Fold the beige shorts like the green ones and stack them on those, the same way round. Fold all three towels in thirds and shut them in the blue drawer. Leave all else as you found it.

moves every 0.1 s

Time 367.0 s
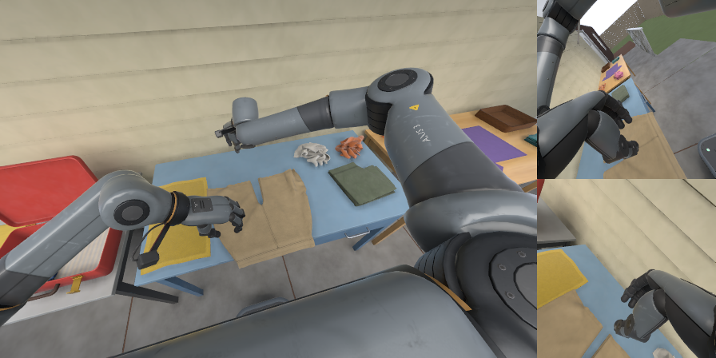C552 R461620389499600501447499585032t517522623i526571624m506571624r485571621e552545330 L471613299508600503408509461032t517478623i526429625m506429624r485429621e380589236 E486552

R457482513499499500500
R464485510500499499500
R474489507
R487494504
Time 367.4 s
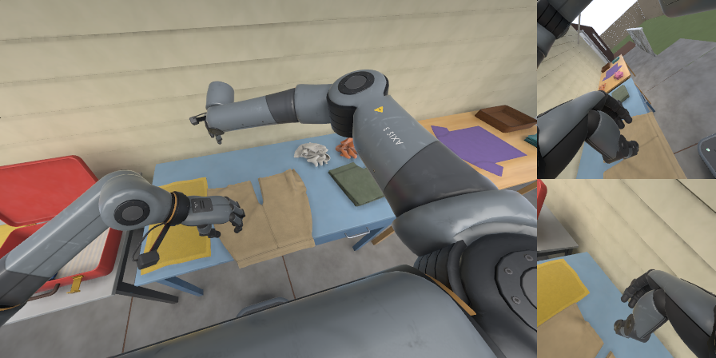C552 R445614394501600500446501584032t517522623i526571624m506571624r485571621e536546329 L471613299508600503408509461032t517478623i526429625m506429624r485429621e380589236 E486552

R497498502500500501500
hold
hold
hold
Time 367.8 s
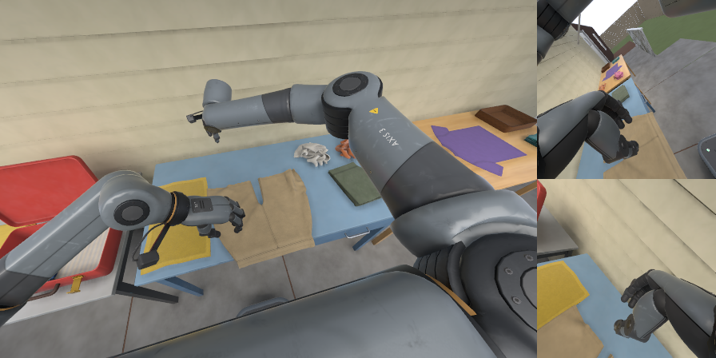C552 R444613394500600499446500584032t517522623i526571624m506571624r485571621e534547329 L471613299508600504408509461032t517478623i526429625m506429624r485429621e379589236 E486552

hold
B504500504
B515500515
B529501529
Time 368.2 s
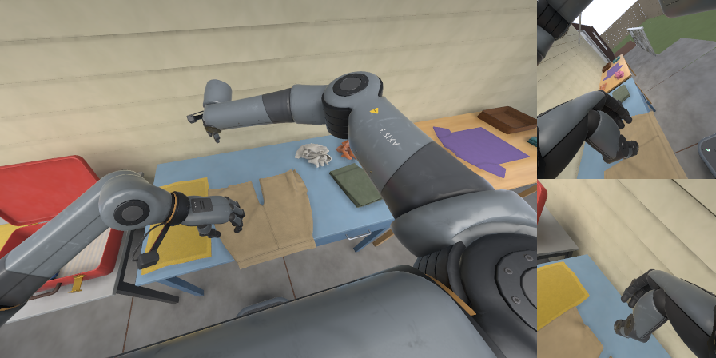C551 R444613395499600500446500584032t517522623i526571624m506571624r485571621e534547331 L471612299508600504408509461032t517478623i526429625m506429624r485429621e379589238 E486552

R497503505 B538501538
L495502507 B538501537
B529501528
B514500514
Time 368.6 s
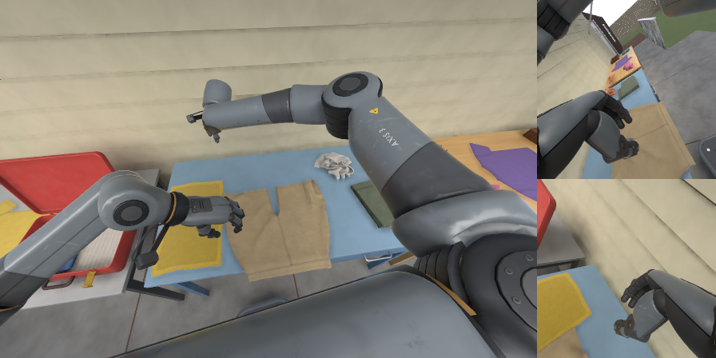C552 R444615393500600499446501584032t517522623i526571624m506571624r485571621e536546326 L471613298509600503408509461032t517478623i526429625m506429624r485429621e381588232 E486552

R505493490 L505497490
R509491484
hold
L504499490
